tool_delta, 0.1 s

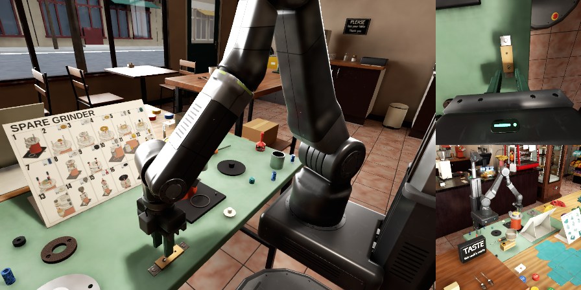R -104 457 396, 0 100 0, 77 0 -64, 29. Base. Camera 515, 2 43 90, 100 -5 0

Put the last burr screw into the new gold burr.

R499500525 B500500500
